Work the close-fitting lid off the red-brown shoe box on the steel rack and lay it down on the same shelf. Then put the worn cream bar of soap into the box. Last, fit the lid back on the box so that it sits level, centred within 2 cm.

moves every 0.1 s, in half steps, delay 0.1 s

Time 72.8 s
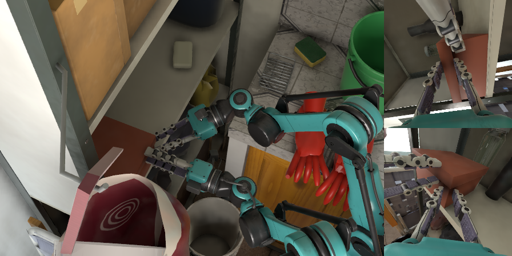C560 R478830430410526464463500593025e587748397 L476822415408500540500600499031e561750329

hold
hold
hold
R495496493 L504496499
R492496491 L508494502502500499500
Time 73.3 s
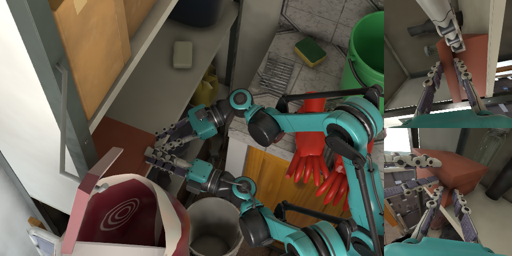C560 R478830430410526464463500593025e587748397 L476822415408501540500600499031e561750329

R492496491 L508486502502500496500
L506474501504502492500
R495496493 L504464499507504488500
L503460498507504485500
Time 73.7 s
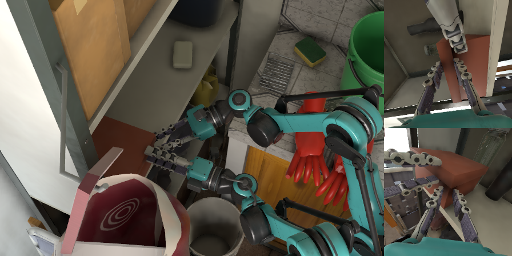C560 R478829430410526465464500593025e587748397 L476819416408504539504600501031e562748326

L502458499507504485500
L503458501507502485500
L500458500507502485500
L500458500507502485500
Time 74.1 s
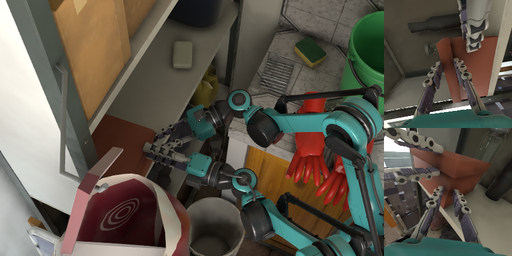C560 R477829430410526465464500593025e587748397 L476813415408510539513599504031e565744319

L499458498507504485500
L499458496508504487500
L499460496508504487500
R499496496 L499462496508504487500
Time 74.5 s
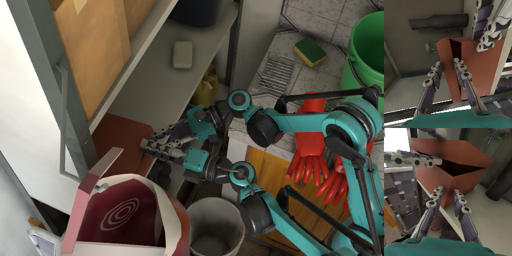C560 R477830429410526465463500593025e587748397 L474808415410516539521598507031e567741312

R506496498 L498470497
R515496504 L497478495
R528496512 L498486494499502503500
R540496519 L498492494497500509500
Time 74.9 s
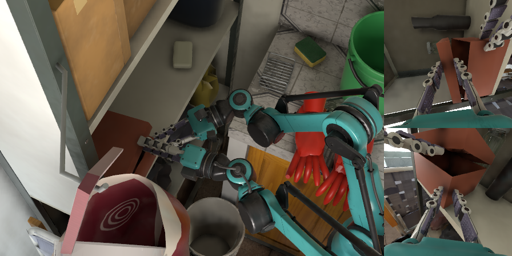C560 R479830430410526465463500593025e588748397 L474804415411519541525596509031e568740308

R551494525 L502500496496500515500
R556492532 L507506500494500519500
R559482537 L513514501491500526500
R559470540 L518518502489500530500
